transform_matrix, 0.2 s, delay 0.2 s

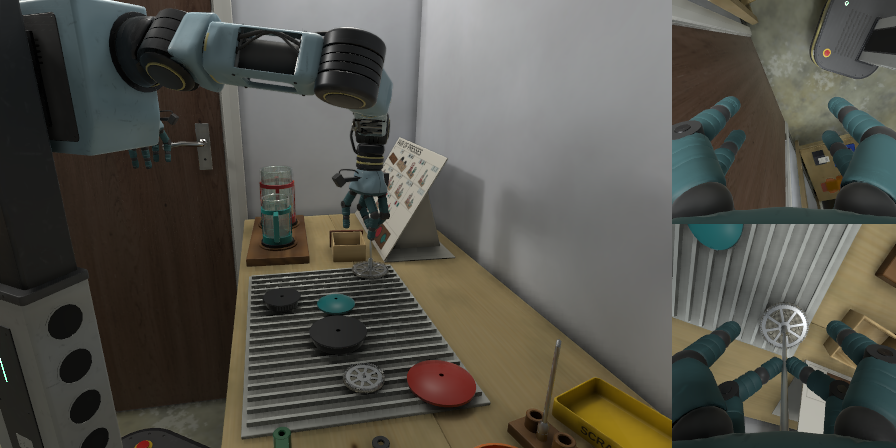R 386 -431 888, -7 4 -100, 54 84 0, 78, tips 19 -47 131, 19 47 131, -19 8 126, -19 -8 125. L 383 203 999, 0 0 -100, -97 -26 0, 80, tips 19 48 131, 19 -48 131, -19 -48 131, -19 48 131. Base. Camera -470 -758 1201, 86 40 -32, 42 -91 -1
right matrix: -0.842 0.536 -0.067 0.386 0.534 0.844 0.039 -0.431 0.077 -0.003 -0.997 0.888; gripper: 0.078; thumb: 0.019 -0.047 0.131; index: 0.019 0.047 0.131; middle: -0.019 0.008 0.126; ring: -0.019 -0.008 0.125
left matrix: 0.260 -0.966 0.001 0.383 -0.966 -0.260 0.004 0.203 -0.004 -0.002 -1.000 0.999; gripper: 0.080; thumb: 0.019 0.048 0.131; index: 0.019 -0.048 0.131; middle: -0.019 -0.048 0.131; ring: -0.019 0.048 0.131
base: 0.000 0.000 0.000

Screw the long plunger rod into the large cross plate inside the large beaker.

right matrix: -0.569 0.821 -0.045 0.391 0.818 0.571 0.068 -0.425 0.081 0.002 -0.997 0.886; middle: -0.019 -0.004 0.119; ring: -0.019 0.005 0.118
left matrix: 0.260 -0.966 0.000 0.383 -0.966 -0.260 0.004 0.203 -0.004 -0.001 -1.000 0.999
